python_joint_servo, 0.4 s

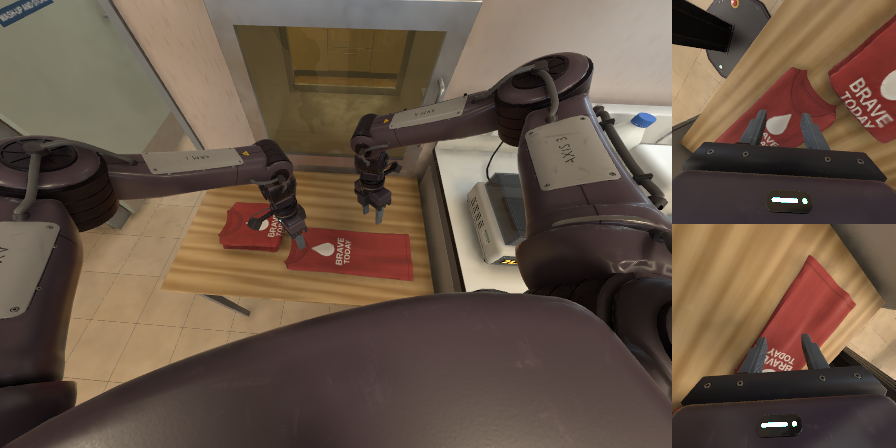R joints 96 31 -128 83 -67 16 29, 477 -235 134, -21 -7 -98, -90 -37 22, 49. L joints 90 9 -117 79 -65 16 93, 453 17 135, -19 -4 -98, 91 37 -19, 49. Torso joints 788. Base. Camera 123 -19 743, 50 -13 -86, -26 -97 0
right.servo_j([1.682, 0.535, -2.230, 1.450, -1.168, 0.284, 0.503])
right.gripper.move(0.049)
left.servo_j([1.577, 0.158, -2.041, 1.382, -1.129, 0.278, 1.622])
left.gripper.move(0.049)
torso.move(0.788)
base.move(0.000, 0.000, 0.000)

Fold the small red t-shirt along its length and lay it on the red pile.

right.servo_j([1.644, 0.535, -2.197, 1.465, -1.142, 0.217, 0.331])
right.gripper.move(0.052)
left.servo_j([1.514, 0.118, -1.982, 1.424, -1.126, 0.142, 1.900])
left.gripper.move(0.052)
torso.move(0.785)
